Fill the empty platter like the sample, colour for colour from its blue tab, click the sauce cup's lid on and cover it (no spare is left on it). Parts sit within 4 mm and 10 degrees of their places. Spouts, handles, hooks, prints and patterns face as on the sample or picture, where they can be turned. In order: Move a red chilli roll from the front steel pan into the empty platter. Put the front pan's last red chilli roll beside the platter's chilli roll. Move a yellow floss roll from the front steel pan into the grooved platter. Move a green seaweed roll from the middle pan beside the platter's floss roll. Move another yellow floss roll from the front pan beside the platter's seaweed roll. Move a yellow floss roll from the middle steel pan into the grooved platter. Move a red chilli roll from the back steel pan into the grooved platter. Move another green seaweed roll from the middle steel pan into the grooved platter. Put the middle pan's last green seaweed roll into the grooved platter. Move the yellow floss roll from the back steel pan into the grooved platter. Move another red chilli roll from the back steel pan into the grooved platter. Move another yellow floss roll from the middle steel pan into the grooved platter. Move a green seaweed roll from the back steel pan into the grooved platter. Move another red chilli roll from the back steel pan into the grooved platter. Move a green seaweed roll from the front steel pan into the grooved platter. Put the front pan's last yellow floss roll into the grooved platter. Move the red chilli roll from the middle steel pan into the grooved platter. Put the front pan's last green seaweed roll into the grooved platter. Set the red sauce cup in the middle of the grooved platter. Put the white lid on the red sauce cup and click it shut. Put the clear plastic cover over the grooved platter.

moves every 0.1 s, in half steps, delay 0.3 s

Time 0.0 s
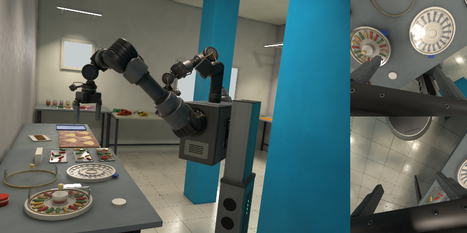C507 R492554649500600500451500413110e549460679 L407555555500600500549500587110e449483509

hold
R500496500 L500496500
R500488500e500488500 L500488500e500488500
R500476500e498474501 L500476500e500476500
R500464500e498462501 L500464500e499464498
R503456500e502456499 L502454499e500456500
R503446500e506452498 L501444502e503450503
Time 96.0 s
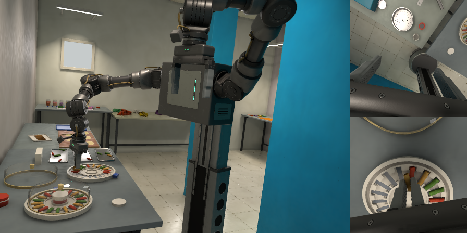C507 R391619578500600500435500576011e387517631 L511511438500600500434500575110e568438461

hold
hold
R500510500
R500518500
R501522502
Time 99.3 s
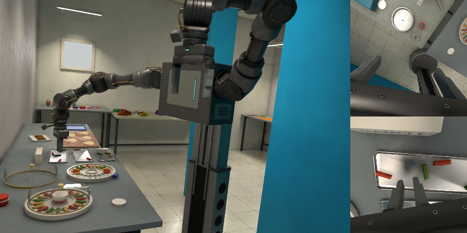C507 R343618638500600500438500578020e390514659 L511510438500600500434500575110e569438461

R495502504500500503500
hold
hold
R503512497
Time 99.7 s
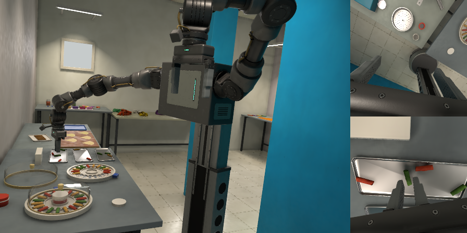C507 R338621645501600500438501579020e390518654 L511510438500600500434500575110e569438461

R505526496502498499500
R506532498
R502528499
R500518500
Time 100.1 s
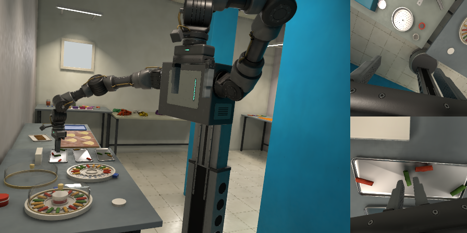C507 R338622645500600499438500579020e390518655 L511510438500600500434500575110e569438461

hold
hold
R501498502498500501491
hold
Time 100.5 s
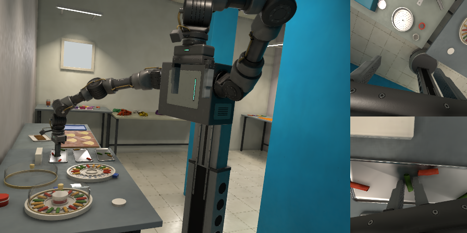C507 R338627645500600500438500578020e390523652 L511511438500600500434500575110e569438461

R500500500500500500500
hold
R500498500
R500486500
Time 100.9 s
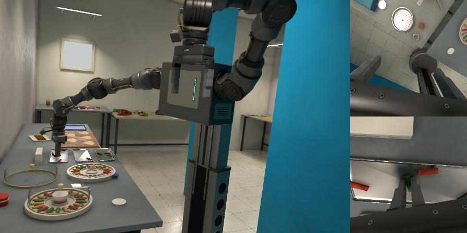C507 R338627645500600500438500578011e391522653 L511510438500600500434500575110e569438461

R503472497
R511458485500498500500
R524452470500494500500
R543460446500490500500e500458531
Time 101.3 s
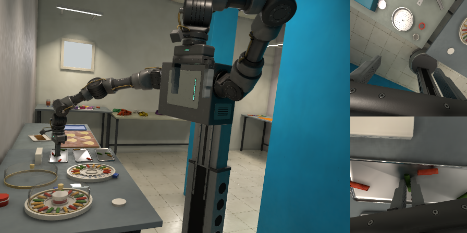C507 R338626645500600500438500578011e390522653 L511511438500600500434500575110e569438461

R559478427500490500500e501466520
R565492415500490500500e498486504
R565498415500488500500e496494493
R565500415499488498500
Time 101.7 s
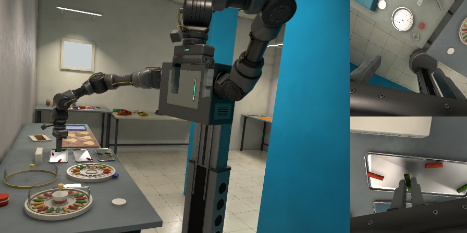C507 R343618639500600500435500576011e391513659 L511510438500600500434500575110e568438461

R566500414499488498500
R568502415500490497500
R568500413500490500500
R568500415500488500500
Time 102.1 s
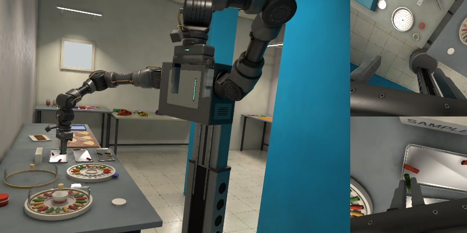C507 R357617621499600500429500570011e390511659 L511510438500600500434500575110e569438461

R566500417500488500500
R565500415499490498500
R566500414499490498500e491504430
R566502414500488500500
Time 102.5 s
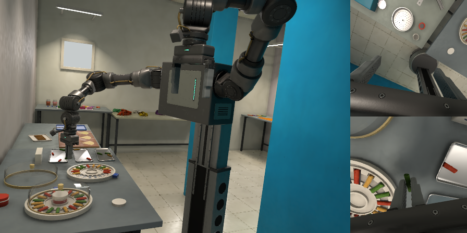C507 R369617605499600500424499565011e388513651 L511510438500600500434500575110e569438461

R565504415500488500500
R558508426502490499500
R547512440500490500500
R535514458500490500500
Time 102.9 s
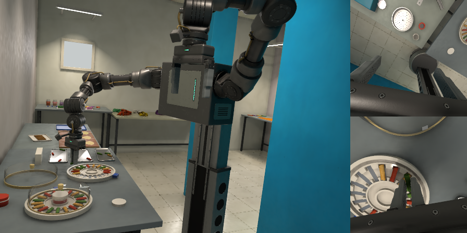C507 R385617585499600500418500558011e387514636 L511510438500600500434500575110e568439461

R524512472499492498500
R511506485
R503502495500498500500
hold
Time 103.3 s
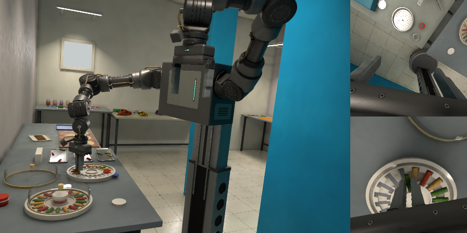C507 R395619573499600500415500552011e387518623 L511511438500600500434500575110e568438461

hold
R498508501
R498518501
R498522501
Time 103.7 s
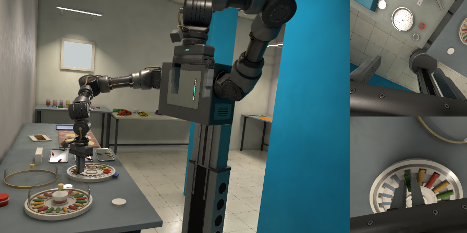C507 R397620570500600500413500549011e388519621 L511510438500600500434500575110e568438461

R500518500
R500512500
R502508499500498500504
hold
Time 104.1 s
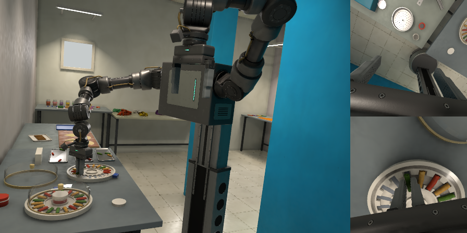C507 R397623570500600500413500550011e388520621 L511510438500600500434500575110e568439461

hold
hold
R498498501
R498486501
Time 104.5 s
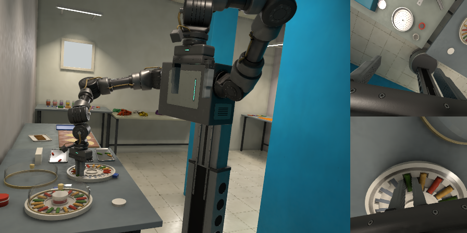C507 R397625570500600500413500549015e389522620 L511510438500600500434500575110e569439461

R498472504
R486464517498494501500
R470464536500486500500
R452474555500480500500
R438486569499478498505
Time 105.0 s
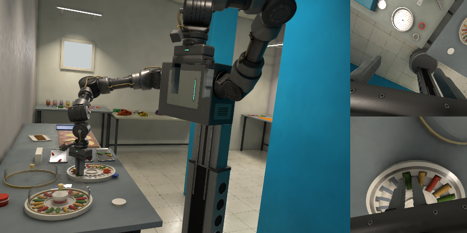C507 R397623570500600500413500549015e388520621 L511510438500600500434500575110e568439461

R432496577499476498500e498478569
R432500577500476500500e500478560
R432500575500476500500
R433498573500476500500
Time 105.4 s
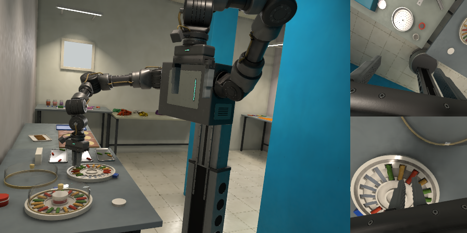C507 R387617581500600500407500537015e387515632 L511511438500600500434500575110e569439461

R433498573500476500500
R433500576500476500500
R433504576501476502500
R433506576501476502500
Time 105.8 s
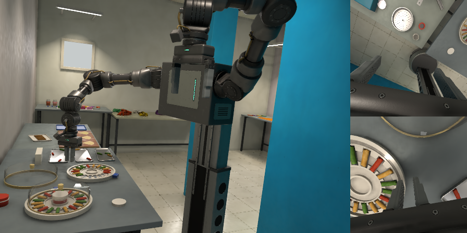C507 R373617597500600500402500520020e387511644 L511510438500600500434500575110e569438461

R440510565500476500500
R449516558500476500500
R464516541498478501500
R476514528501482502500
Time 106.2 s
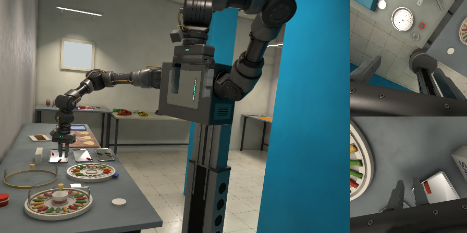C507 R359617612500600500400500503020e388510651 L511510438500600500434500575110e569438461

R487506513501490502500
hold
hold
R500500500500500500500
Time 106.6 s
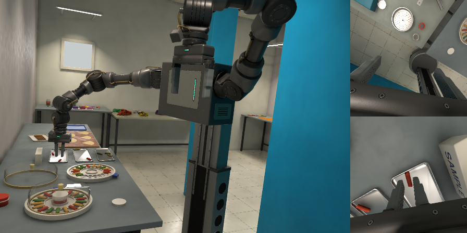C507 R350620622500600500401500488020e388512652 L511510438500600500434500575110e569438461

R500500500
R501502502
R504514502500504500500
R508526504500506500500
R507532502
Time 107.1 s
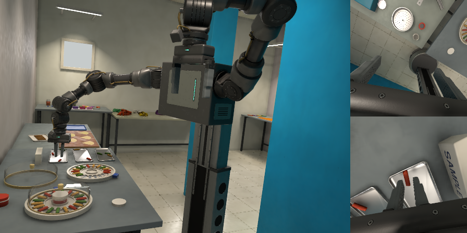C507 R350621622500600500401500486020e388512651 L511510438500600500434500575110e569438461

R503528503
R501516502
R500506500
hold
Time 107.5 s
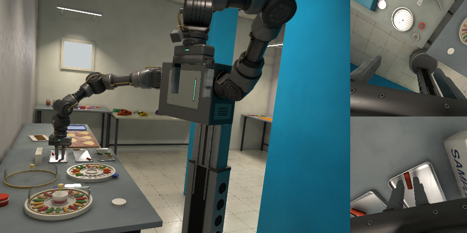C507 R351626623500600500401500488020e389515651 L511510438500600500434500575110e569438461

R502500499500500500490
hold
hold
hold
R498498501
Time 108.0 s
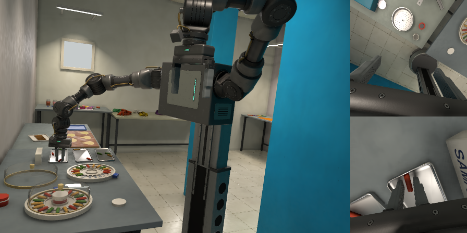C507 R351627623500600500401500488020e389516650 L511510438500600500434500575110e569438461

R498486501
R502472499500502500500
R513458487498504501500
R528452471500506500500
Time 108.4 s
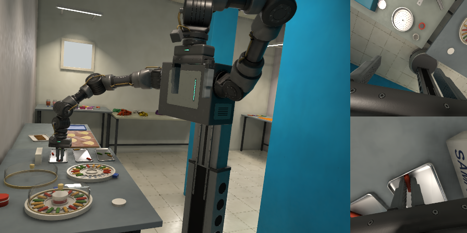C507 R351627623500600500401500488010e389516650 L511510438500600500434500575110e569438461

R550462448500508500500e497470503
R569478427500510500500
R577492418500510500500
R578498415502510499500
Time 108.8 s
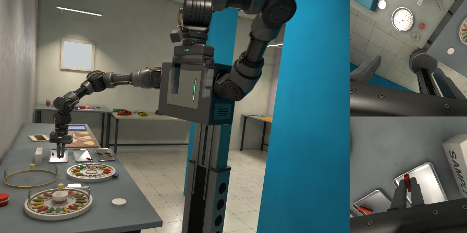C507 R353620620500600500400500491010e389511654 L511510438500600500434500575110e568438461

R579500417500510497500
R579500417499510498500
R579500419500510500500
R582500417500510500500e495510431
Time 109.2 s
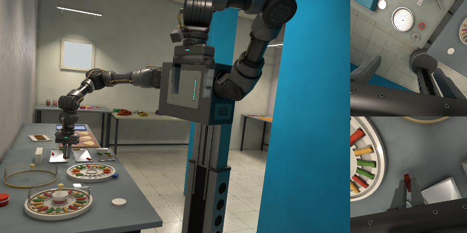C507 R369617604499600500400499498010e388510649 L511510438500600500434500575110e569438461

R579502417500510500500e497508424
R575504418500510500500
R568508428500510500500
R555512444499510498500
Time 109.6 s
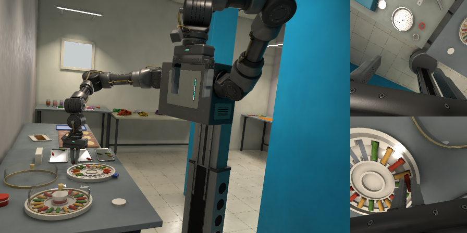C507 R386617587500600500400500506010e386512637 L511510438500600500434500575110e569438461

R539514460499510498500
R525512474500508500500
R514506486
hold
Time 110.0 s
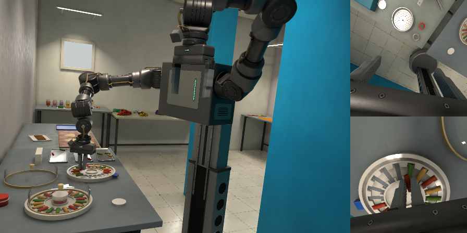C507 R400619572500600500401500513010e387516622 L511511438500600500434500575110e568438461

R500500500
hold
hold
hold
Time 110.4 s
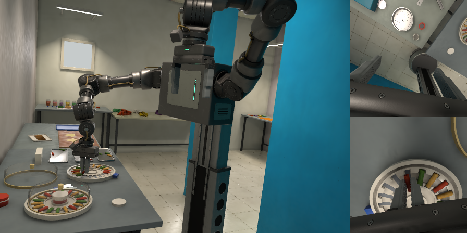C507 R403620568500600500401500516010e388518617 L511510438500600500434500575110e568438461

R500510500
R500518500
R500522500
R498518501
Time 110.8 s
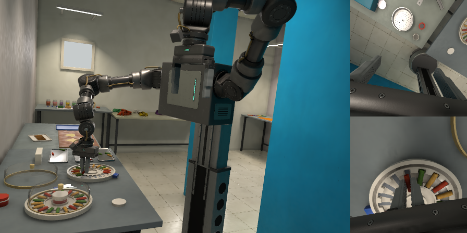C507 R403620568500600500401500516010e388518617 L511510438500600500434500575110e568439461

R498514501
R500508500500500500504
hold
hold
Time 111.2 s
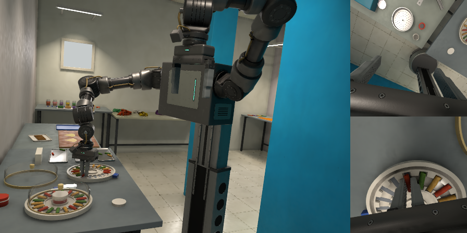C507 R403624568500600500401500516010e389520617 L511510438500600500434500575110e569439461

hold
R500498500
R500486500
R501472504500502500500
R501464523500512500500
